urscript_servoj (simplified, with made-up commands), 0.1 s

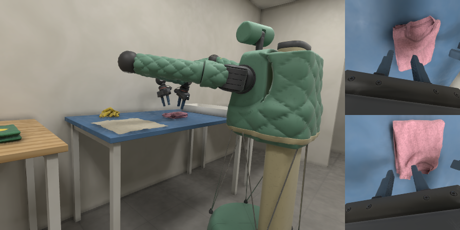R joints 112 11 -121 87 129 -79 -42, 755 72 899, -31 -8 -95, -93 -20 32, 39. L joints 100 43 -101 134 -107 78 -8, 595 73 899, 31 -9 -94, 92 -20 33, 40. Torso joints 550. Base. Camera -431 1152 1040, 71 -69 -14, -69 -72 4
right: servoj([1.9587, 0.1995, -2.1092, 1.5142, 2.2510, -1.3831, -0.7334])
right: rq_move(164)
left: servoj([1.7516, 0.7499, -1.7589, 2.3440, -1.8599, 1.3555, -0.1468])
left: rq_move(163)
set_torso([0.550])
set_base([0.000, 0.000, 0.0000])

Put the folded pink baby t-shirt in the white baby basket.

right: servoj([1.9642, 0.2297, -2.1207, 1.5344, 2.2745, -1.3371, -0.6242])
left: servoj([1.7579, 0.6977, -1.7633, 2.3287, -1.8492, 1.4121, 0.0191])
set_base([0.000, 0.000, 0.0004])
